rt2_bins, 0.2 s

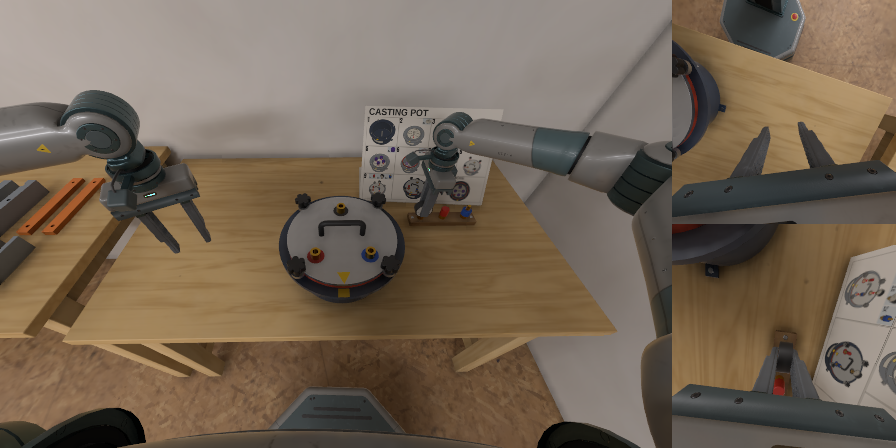R 675 -257 54, 0 0 -100, 100 4 0, 21. L 444 322 182, 0 0 -100, -48 88 0, 52. Base. Camera 133 2 606, 65 2 -76, 2 -100 0

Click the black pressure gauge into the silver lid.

0 128 129 140 128 128 128 254 128 128 128 128 128 128 152 128 128 128
